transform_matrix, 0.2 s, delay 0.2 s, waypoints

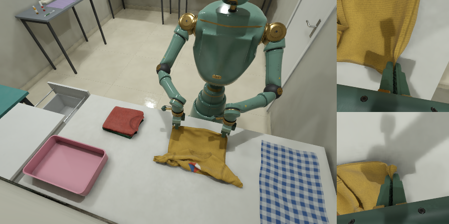R 531 -163 58, 11 2 -99, -98 -19 -11, 3. L 502 121 55, 11 1 -99, -99 6 -11, 3. Base. Camera 1112 9 964, -58 -23 -78, -32 95 -3
right matrix: 0.188 -0.976 0.112 0.531 -0.982 -0.187 0.017 -0.163 0.004 -0.114 -0.994 0.058; gripper: 0.003
left matrix: -0.055 -0.993 0.108 0.502 -0.998 0.056 0.008 0.121 -0.014 -0.108 -0.994 0.055; gripper: 0.003
base: 0.000 0.000 0.000

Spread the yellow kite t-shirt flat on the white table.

right matrix: 0.104 -0.936 0.338 0.550 -0.995 -0.101 0.028 -0.157 0.008 -0.339 -0.941 0.150; gripper: 0.000
left matrix: -0.020 -0.943 0.331 0.541 -1.000 0.023 0.006 0.130 -0.013 -0.331 -0.944 0.145
